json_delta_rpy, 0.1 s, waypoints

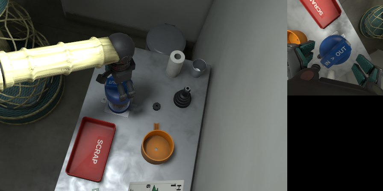R 779 -175 195, 0 0 -100, -71 70 0, 112. Base. Camera 961 -617 1213, -8 39 -92, 93 36 7

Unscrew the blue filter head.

{"arm": {"position": {"x": 0.1, "y": -0.4, "z": -3.2}, "rotation": {"roll": 0.0, "pitch": 0.1, "yaw": -11.8}, "grip": 0.64}, "base": {"forward": -0.3, "left": 0.0, "turn_left": 0.0}}
